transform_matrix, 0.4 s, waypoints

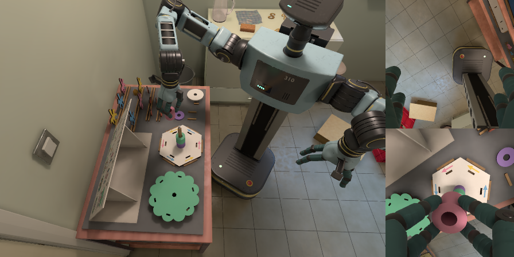R 412 -303 260, 15 -2 -99, -99 -1 -15, 18, tips 19 -17 131, 19 17 131, -19 19 131, -19 -19 130. L 356 253 307, 0 0 -100, 0 -100 0, 112, tips 19 66 131, 19 -66 131, -19 -66 131, -19 66 131. Base. Camera 790 59 936, -45 -30 -84, -55 83 0
right matrix: 0.007 -0.988 0.152 0.412 -1.000 -0.010 -0.017 -0.303 0.018 -0.152 -0.988 0.260; gripper: 0.018; thumb: 0.019 -0.017 0.131; index: 0.019 0.017 0.131; middle: -0.019 0.019 0.131; ring: -0.019 -0.019 0.130
left matrix: 1.000 0.000 -0.002 0.356 0.000 -1.000 0.002 0.253 -0.002 -0.002 -1.000 0.307; gripper: 0.112; thumb: 0.019 0.066 0.131; index: 0.019 -0.066 0.131; middle: -0.019 -0.066 0.131; ring: -0.019 0.066 0.131
base: 0.000 0.000 0.000

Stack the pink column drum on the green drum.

right matrix: 0.285 -0.947 0.151 0.412 -0.958 -0.282 0.042 -0.259 0.003 -0.157 -0.988 0.233; gripper: 0.003; thumb: 0.019 -0.013 0.130; index: 0.019 0.013 0.130; middle: -0.019 0.014 0.130; ring: -0.019 -0.015 0.130
left matrix: 1.000 0.000 -0.001 0.356 0.000 -1.000 0.001 0.253 -0.001 -0.001 -1.000 0.307
